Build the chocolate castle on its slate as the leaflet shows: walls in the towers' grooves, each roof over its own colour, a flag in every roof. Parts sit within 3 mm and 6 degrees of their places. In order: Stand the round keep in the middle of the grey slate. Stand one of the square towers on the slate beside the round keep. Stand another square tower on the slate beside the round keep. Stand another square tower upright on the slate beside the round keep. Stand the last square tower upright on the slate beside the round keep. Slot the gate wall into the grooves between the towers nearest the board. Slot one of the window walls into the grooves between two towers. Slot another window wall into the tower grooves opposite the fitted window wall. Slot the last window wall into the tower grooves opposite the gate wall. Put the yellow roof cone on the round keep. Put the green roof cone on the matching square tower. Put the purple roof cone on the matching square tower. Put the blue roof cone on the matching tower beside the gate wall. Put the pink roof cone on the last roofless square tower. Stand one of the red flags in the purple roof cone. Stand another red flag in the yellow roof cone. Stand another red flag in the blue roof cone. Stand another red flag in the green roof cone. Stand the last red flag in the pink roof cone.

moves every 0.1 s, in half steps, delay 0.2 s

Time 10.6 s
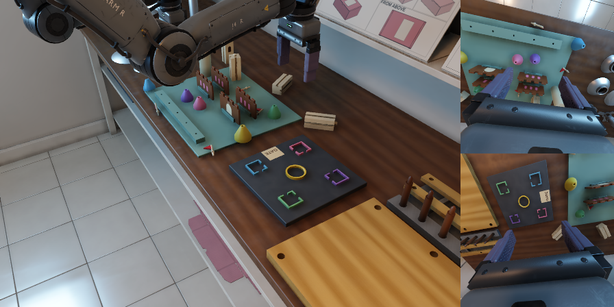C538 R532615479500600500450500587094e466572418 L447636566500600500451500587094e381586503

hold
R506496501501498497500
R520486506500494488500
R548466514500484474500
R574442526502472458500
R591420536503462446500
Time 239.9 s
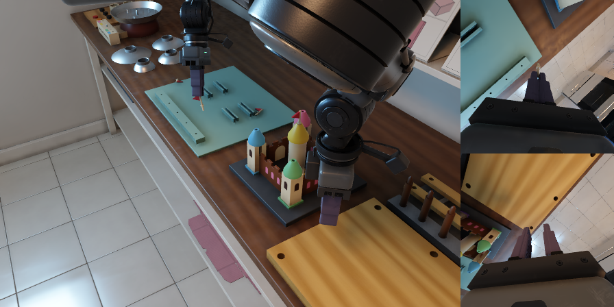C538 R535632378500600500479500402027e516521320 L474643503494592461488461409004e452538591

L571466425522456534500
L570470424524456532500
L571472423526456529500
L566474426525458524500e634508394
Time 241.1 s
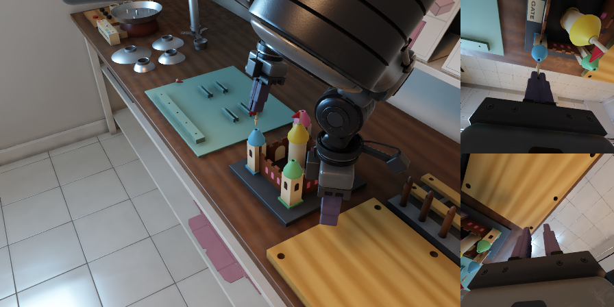C538 R535632378500600500479500402027e516521320 L507635468475595484552500414004e513547548

L500502500
hold
hold
hold
L500502500
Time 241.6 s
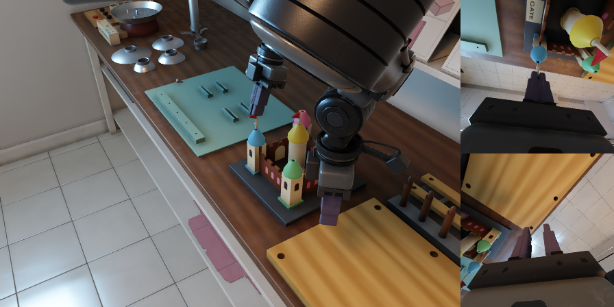C538 R535632378500600500479500402027e516521320 L507636468475595484551499414004e513547547

L500504500501498502500
L499508498499498503500
L499512498499498503500
L500516500
L498524501
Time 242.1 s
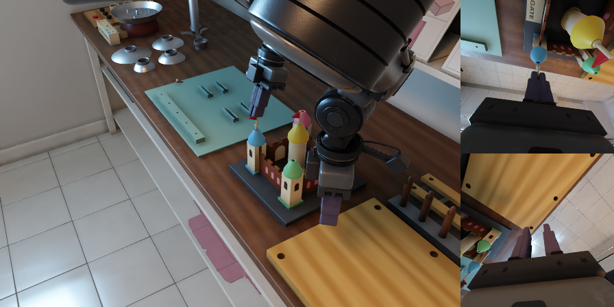C538 R535632378500600500479500402027e516521320 L507638468473595484553500415004e513548547

L497520499
L500510500
L500508500
hold
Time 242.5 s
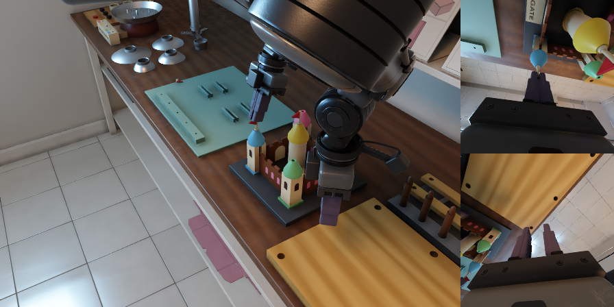C538 R535632378500600500479500402027e516521320 L507641468473595484553500415004e512550546

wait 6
L497502499
L497496499
L498486501
L501476502
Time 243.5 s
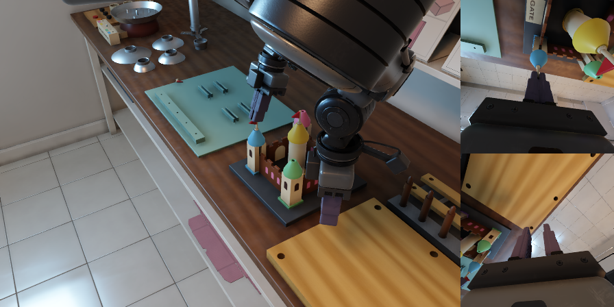C538 R535632378500600500479500402027e516521320 L507640468473595484553500415004e512550547

L503478501
L499486498
hold
hold
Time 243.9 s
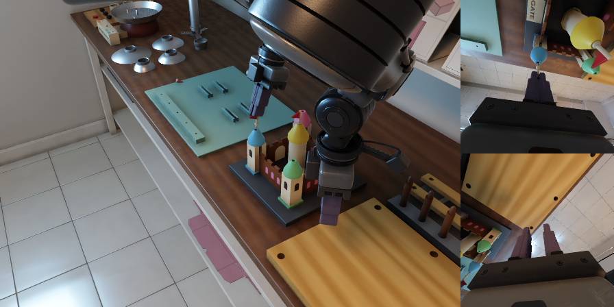C538 R535632378500600500479500402027e516521320 L507636468474595484553500415004e513548547

hold
L500500500
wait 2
L500492500
L500486500
L504488502498500501500
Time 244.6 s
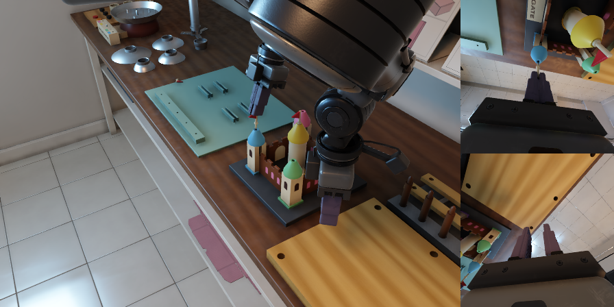C538 R535632378500600500479500402027e516521320 L507636468473595484553500415004e513547548

L505492504
L504500502499500503500
L501508502
hold
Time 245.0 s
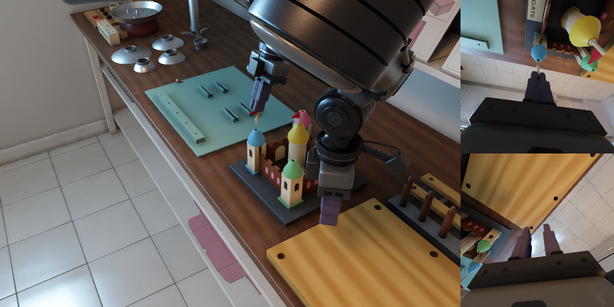C538 R535632378500600500479500402027e516521320 L507634468472595483553500415004e513546548

L500502500
hold
hold
hold
L500494500501500497500
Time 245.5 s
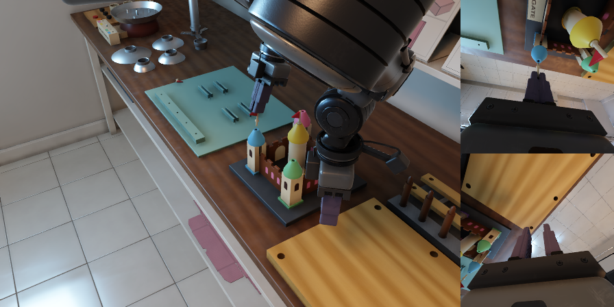C538 R535632378500600500479500402027e516521320 L507635468472594483553500415004e513547548

L500488500503500493500
L499492498505500490500e515480490
L495500496508500487500e523474480
L496506498508500490500
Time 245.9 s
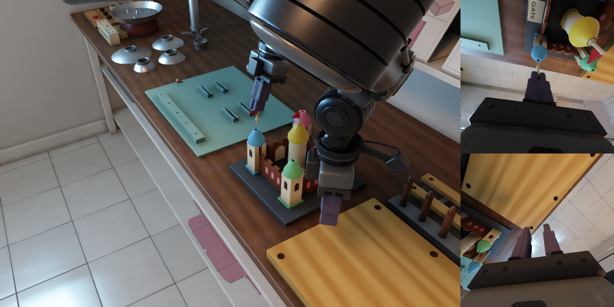C538 R535632378500600500479500402027e516521320 L507633468476596485553500415004e514545548

L497510499504500495500
L498508501
hold
hold
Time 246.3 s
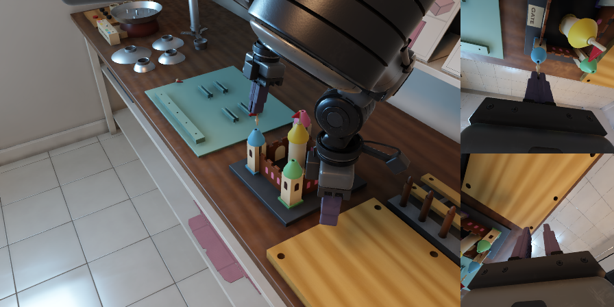C538 R535632378500600500479500402027e516521320 L507635468481598489553500415004e516544545

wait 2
L500502500
L500504500498502501500
L500510500497502502500
L500516500497500502500
L500520500
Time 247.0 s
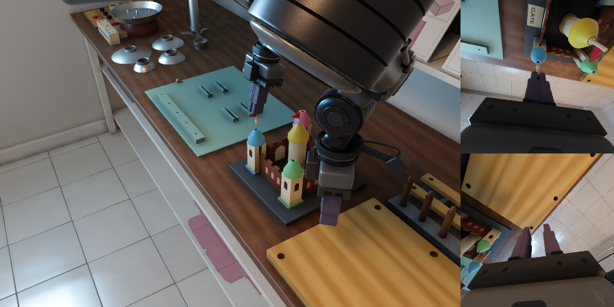C538 R535632378500600500479500402027e516521320 L507636468480597488552500414004e516544545

L500520500
L500516500
L500510500
L500506500
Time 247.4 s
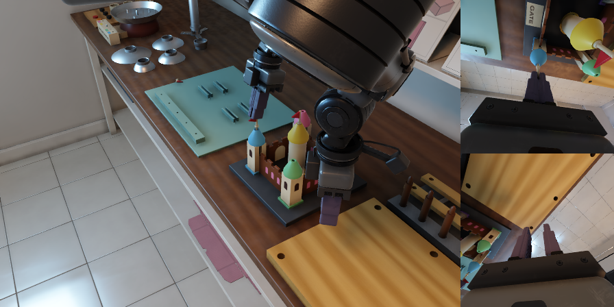C538 R535632378500600500479500402027e516521320 L507640468479597487552499415004e515546545

hold
hold
hold
L500500500500500500523
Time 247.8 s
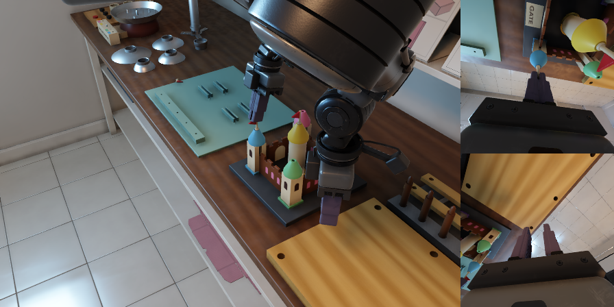C538 R535632378500600500479500402027e516521320 L507641468480597487552499415004e514547545

hold
hold
hold
hold
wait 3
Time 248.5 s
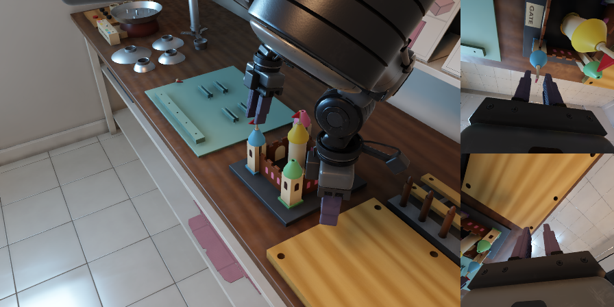C538 R535632378500600500479500402027e516521320 L507641468480597487552499415027e514547545

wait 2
L503490501
L502480506500500500503
L494474528
L482474553501496502500e483474551
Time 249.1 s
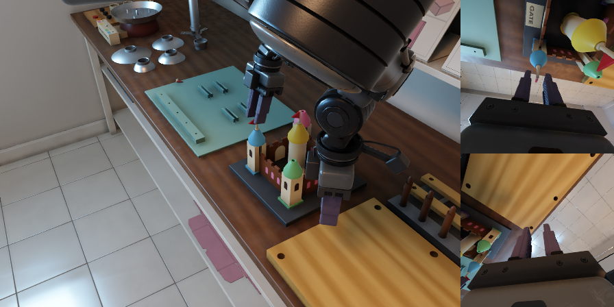C538 R535632378500600500479500402027e516521320 L507639468480597487552499415027e515546546

L468486578503488501500
L457502595507480500500
L446514604509474499500
L447518606509470499500
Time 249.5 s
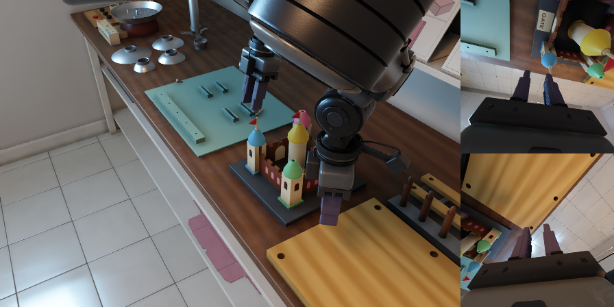C538 R535632378500600500479500402027e515521320 L502635482481597487557501418030e507542561

L446520607509470499500
L446520607509468499500e399478580
L444522605509468499500e393472574
L446524607508468497500e384470564
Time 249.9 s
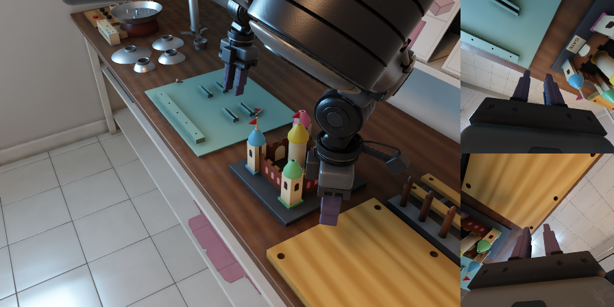C538 R535632378500600500479500402027e515521320 L490639505484598490574505433030e486539580

L444526605508468497500
L446526604508466497500
L447528606508466497500
L446528607507468496500
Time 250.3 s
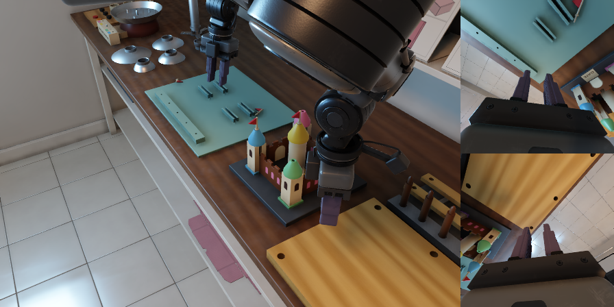C538 R535632378500600500479500402027e515521320 L478645528488599492589507454030e460532592

L444528605507468496500
L444530605505468497500
L446530604505468497500
L446530604507466496500
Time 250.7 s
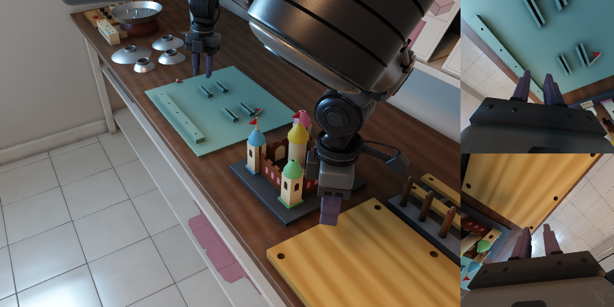C538 R535632378500600500479500402027e515521320 L464652554492600495598507482030e439523594

L448532603507466496500
L448534603504468495500
L448536600504468495500
L450534595506470494500
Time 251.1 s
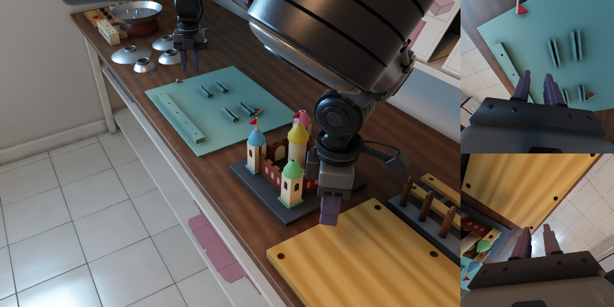C538 R535632378500600500479500402027e515521320 L454658575495600497600505504030e431519594

L454534587504474495500
L459534579503478498500
L464534566502486499500
L472534552502492499500
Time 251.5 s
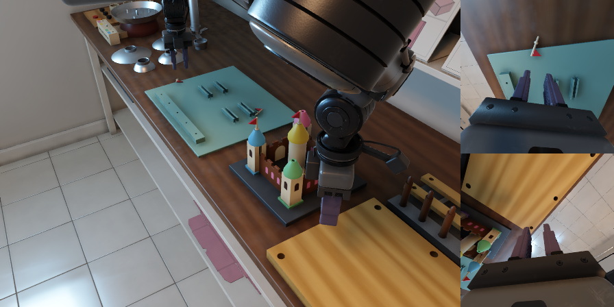C538 R535632378500600500479500402027e515521320 L443666595499600499597501526030e433522594

L481534534
L492532517
L497524507e507526496
L498514501
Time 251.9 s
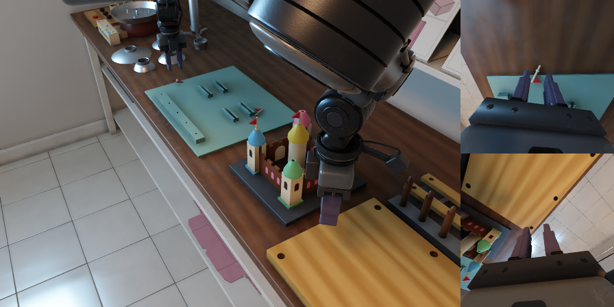C538 R535632378500600500479500402027e516521320 L437674605500600500595500531030e437530593

L497506499
hold
hold
hold
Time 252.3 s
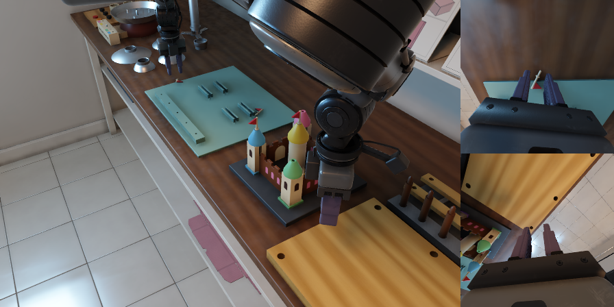C538 R535632378500600500479500402027e516521320 L437676605500600500595500531030e438532593

hold
L501508502500502500493
L503518501500504500500
L503530498500506500500
L503536498499506498500
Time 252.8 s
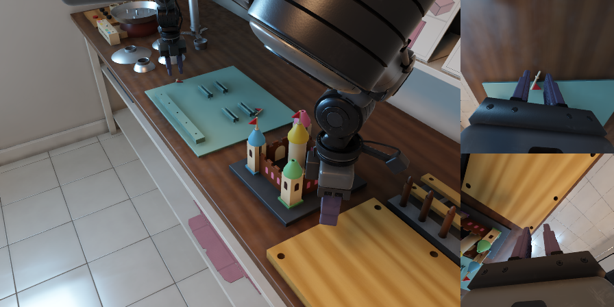C538 R535632378500600500479500402027e516521320 L437678606500600500596500529030e438534592

L502528499500504500500
L501514502
L501504502
hold
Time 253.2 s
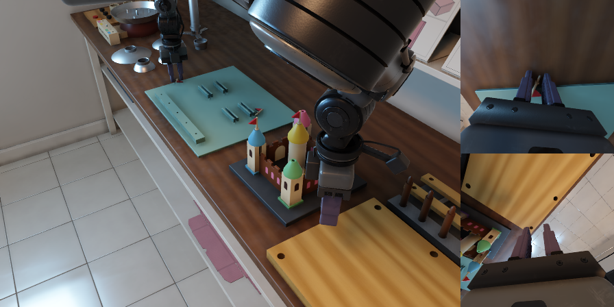C538 R535632378500600500479500402027e516521320 L438684605500600500596500526023e441540591

L500500500500500500484
hold
hold
hold
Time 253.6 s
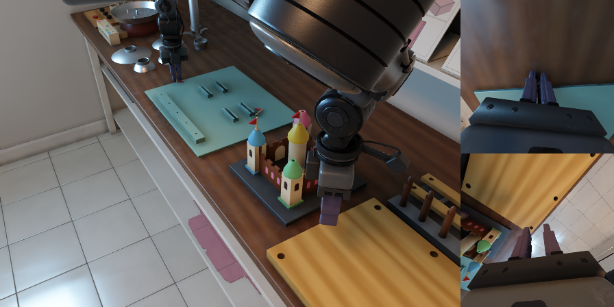C538 R535632378500600500479500402027e516521320 L438684605500600500596500526009e441540591

L500500500500500500497
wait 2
R499498513500500500497 L500490500
R497494528500504500497 L502478496
R494490554501510502500 L513458487499498498500
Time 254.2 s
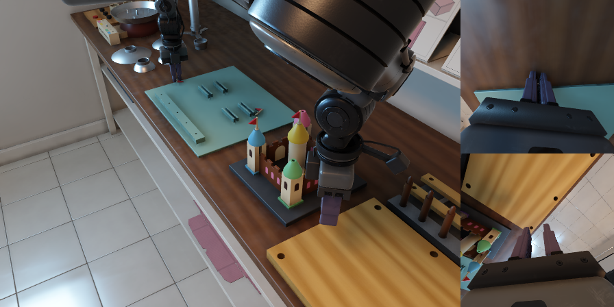C538 R535632379500600500479500402027e516521320 L438683605500600500596500526009e441539591

R491488578502520503500 L524442468497494495500
R489484600504534507500e571506568 L541434449492488488500
R487482611505548511500e572510577 L553432432486480483500
R488480617503556512500e568516587 L561432422482476480500
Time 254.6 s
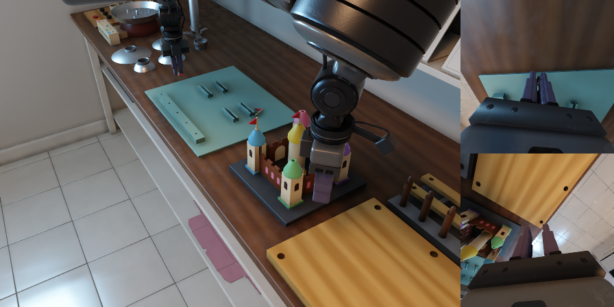C538 R533629398496600503459501409024e528523330 L445670597506600496594495533009e435527594

R484480622503560515500e562516588 L564434415480474480500
R485478624503560515500 L568434413477474479500
R486478621500560514500 L569436412475474480500
R486480621498560516500 L568436413474474481500
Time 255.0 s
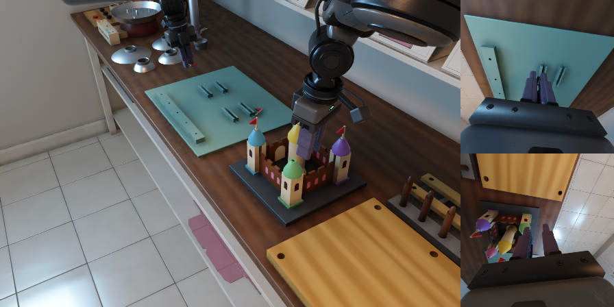C538 R530625422489599507428497431024e541526350 L457657580521597486586489550009e427515593

R487480623499560517500 L568436413474476481500
R484480622499560517500e524514592 L568440413475476483500
R484478622498560518500 L569440412473476484500
R486478621496558519500 L571440411471478485500
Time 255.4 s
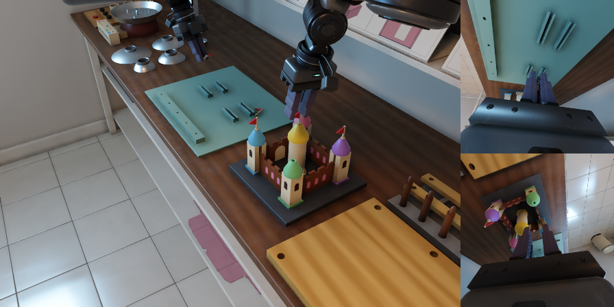C538 R526620452480597514404484476024e548530371 L474641559539588473571490569009e424509593

R486480621494558520500 L569442412470478484500
R486478621491558520500 L569446412469478485500
R486478621493556522500 L568448413470480486500
R485480617493552522500e491498592 L566452419471484488500
